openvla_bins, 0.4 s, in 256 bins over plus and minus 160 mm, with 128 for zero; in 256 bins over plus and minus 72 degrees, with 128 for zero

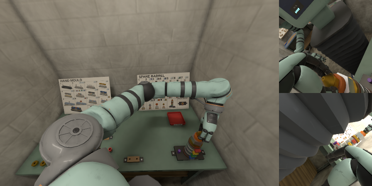R 244 553 290, 3 50 87, -21 -85 49, 81, tips 13 -10 103, 18 89 104, 3 90 105. L 269 180 417, 5 78 62, 34 -60 72, 22, tips 13 -20 104, 20 -54 105, 5 -55 105. Base. Head 45 36. Camera 637, -5 -78 -63

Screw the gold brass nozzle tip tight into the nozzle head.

128 128 128 128 128 128 255 128 128 128 128 128 128 128 128 128 128 128 128 128 128 128 81 127 144 132 130 119 131 128 120 131 128 128 128 128 128
